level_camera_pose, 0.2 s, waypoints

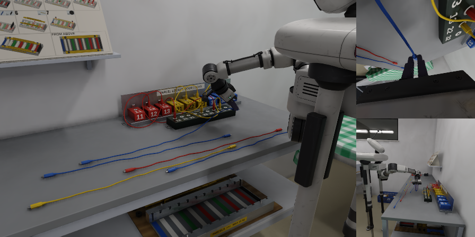R 258 416 1224, 56 76 32, -34 -15 93, 11. Base. Camera 511, 0 36 93, 100 0 0
R565604556556576532466485593011 B500500500

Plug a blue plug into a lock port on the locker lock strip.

R565595560548582530478478595000
